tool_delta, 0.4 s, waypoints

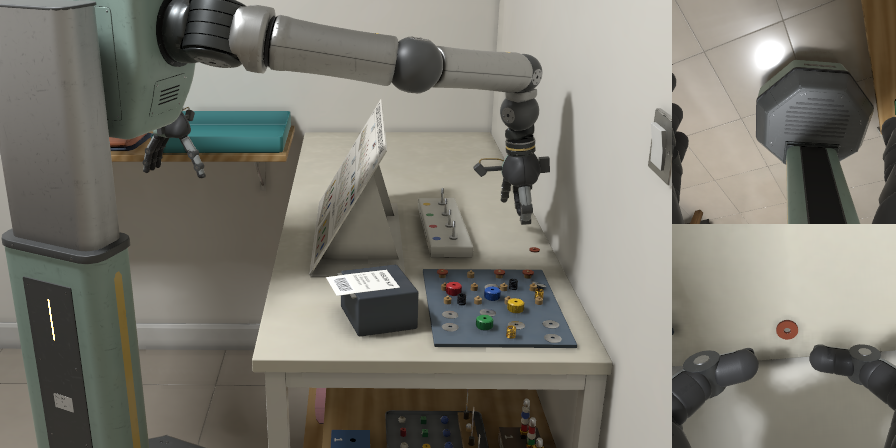R 387 648 1644, 10 100 0, 4 0 100, 30, tips 0 -25 129, 23 102 129, 0 23 130, -23 102 129. L -408 646 2006, 0 100 0, 90 0 -44, 126, tips 0 76 145, 23 -74 147, 0 -74 147, -23 -74 147. Base. Camera 721, 0 37 93, 100 1 0

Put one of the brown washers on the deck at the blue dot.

R475501546500499500499t500500500i500500500m500500500r500500500 L500500500500500500500 B500500500
